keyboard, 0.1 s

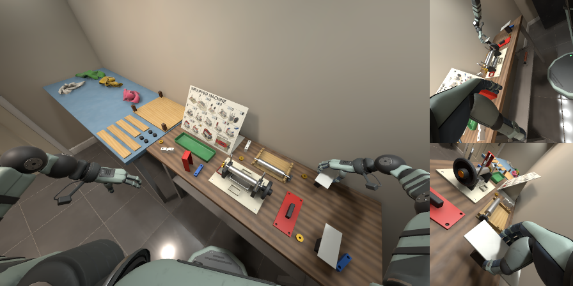R 512 593 320, -6 100 -6, -69 0 72, 50, tips 14 7 105, 17 70 105, 3 70 106, -11 70 102. L -344 525 233, 0 100 0, -97 0 -25, 81, tips 13 9 104, 20 -88 105, 5 -89 105, -8 -34 55. Base. Camera 711, 0 75 66, 100 0 0

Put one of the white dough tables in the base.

R> a17 r6 w4 e4 x15
